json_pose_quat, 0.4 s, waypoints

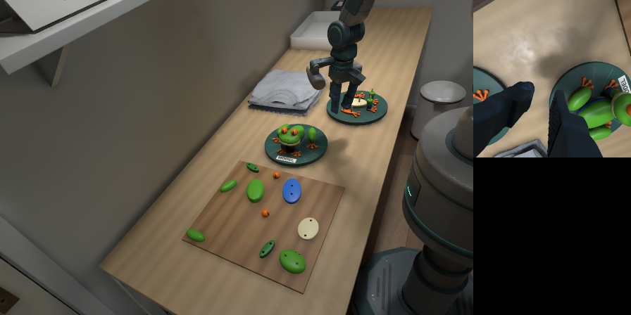R 397 -202 146, 6 5 -100, 80 60 8, 24. Base. Camera 302 673 748, 38 -65 -66, -92 -35 -18
{"arm": {"position": [0.397, -0.202, 0.146], "rotation": [0.017, 0.447, 0.893, 0.037], "gripper": 0.024}, "base": [0.000, 0.000, 0.000]}

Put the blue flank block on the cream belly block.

{"arm": {"position": [0.460, -0.060, 0.148], "rotation": [0.022, 0.536, 0.843, 0.035]}}
